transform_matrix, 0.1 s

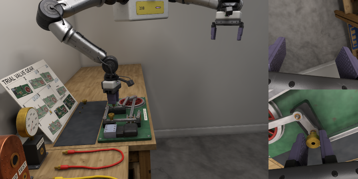R 262 -399 80, 0 0 -100, 59 -81 0, 24. L 573 6 344, 2 -15 -99, -94 -35 3, 94. Base. Camera 1132 -890 450, -78 55 -31, 59 80 -6
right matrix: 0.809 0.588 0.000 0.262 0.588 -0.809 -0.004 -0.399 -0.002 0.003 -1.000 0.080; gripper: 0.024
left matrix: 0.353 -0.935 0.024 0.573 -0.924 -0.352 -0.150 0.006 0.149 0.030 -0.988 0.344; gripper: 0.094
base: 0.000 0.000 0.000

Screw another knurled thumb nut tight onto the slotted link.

right matrix: 0.809 0.588 0.001 0.262 0.588 -0.809 -0.004 -0.398 -0.002 0.003 -1.000 0.076; gripper: 0.000
